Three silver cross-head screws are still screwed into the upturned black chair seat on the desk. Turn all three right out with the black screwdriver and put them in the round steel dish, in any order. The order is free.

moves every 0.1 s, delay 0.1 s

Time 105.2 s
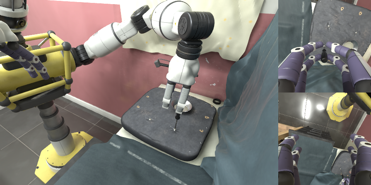C536 R389574361500600500524500597202t529383735i529616735m471616735r471384735e281509318 L540610382493600503521499598012t529519735i529482735m471476735r471522735e507539491

L500504497500483501500
L500504499500494501500
hold
L501504501
L501503501501501501500
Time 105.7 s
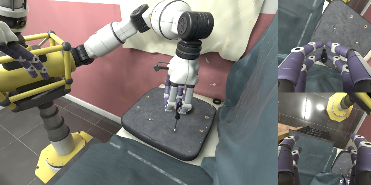C536 R389574361500600500524500597202t529383735i529616735m471616735r471384735e281509318 L539610381493600501506499600012t529519735i529482735m471476736r471522735e506538491

L501501503501511501500
L502499506500524501500e501502500
L504499509500536500500
L505499510500545500500
L506500509501547500500
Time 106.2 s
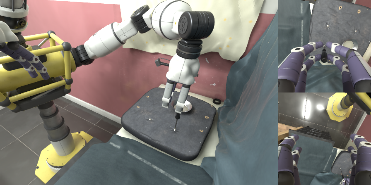C536 R389574361500600500524500597202t529383735i529616735m471616735r471384735e281509318 L541609384494600505547499588012t529519735i529482735m471476736r471522735e507540491

L507501508501548500500
L508500506501546500500e503505500
L510500504501546499500e502504500
L510500502500547499500e503505501
L510501501500546499500e504506502
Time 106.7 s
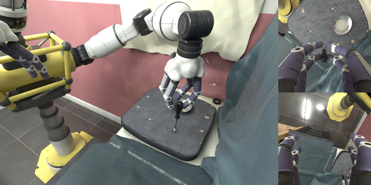C536 R389574361500600500524500597202t529383735i529616735m471616735r471384735e281509318 L546610388500600508600499508012t529519735i529482735m471476736r471522735e510545492

L511500499500546499500e503504501
L510499497500547499500
L509500495500546499500
L509501494500546499500
L508500492500546499500
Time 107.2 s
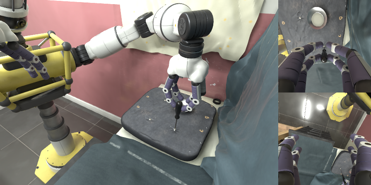C536 R390574361500600500524500597202t529383735i529616735m471616735r471384735e281509318 L551610386507600505569499428012t529519735i529482735m471476736r471522735e512549493

L506499491500547499500e503505501
L504500491500546499500e502504501
L502500490499546499500e504507502
L500501489499547500500e504508501
L499500490500547500500e503507500
